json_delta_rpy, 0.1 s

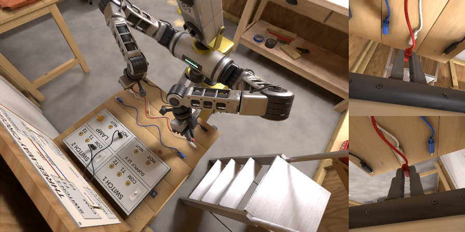R 368 -159 79, 0 -44 -90, 100 -8 4, 11. L 377 219 80, 3 43 -90, -100 -7 -7, 11. Base. Camera 650 340 737, -40 -31 -86, -66 75 4

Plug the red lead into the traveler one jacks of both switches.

{"right": {"position": {"x": 13.8, "y": 2.5, "z": 6.4}, "rotation": {"roll": 3.7, "pitch": -1.0, "yaw": -0.7}, "grip": 0.00}, "left": {"position": {"x": 13.4, "y": -4.6, "z": 5.9}, "rotation": {"roll": -3.2, "pitch": -1.3, "yaw": 1.4}, "grip": 0.00}}
